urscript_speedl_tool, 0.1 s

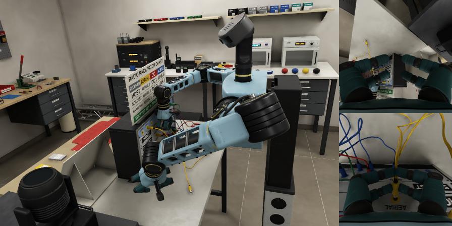R -72 613 1230, -2 100 1, -33 0 -94, 0, tips 19 -5 108, 19 6 108, -19 12 108, -19 -12 107. L -109 562 717, -17 84 52, -95 -1 -30, 21, tips 19 18 109, 19 -19 109, -19 -19 109, -19 19 109. Base. Camera 1607, -3 38 92, 100 8 0

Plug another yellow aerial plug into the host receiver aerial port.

speedl(in_tool([-0.029, 0.000, 0.007, 0.00, 0.00, 0.00]), a=5) # right
rq_move(255) # right
set_thumb([0.000, 0.000, 0.000]) # right
set_index([0.000, 0.000, 0.000]) # right
set_middle([0.000, 0.000, 0.000]) # right
set_ring([0.000, 0.000, 0.000]) # right
speedl(in_tool([0.000, 0.000, 0.000, 0.00, 0.00, 0.00]), a=5) # left
rq_move(208) # left
set_thumb([0.000, 0.000, 0.000]) # left
set_index([0.000, 0.000, 0.000]) # left
set_middle([0.000, 0.000, 0.000]) # left
set_ring([0.000, 0.000, 0.000]) # left
set_base([0.000, 0.000, 0.00])
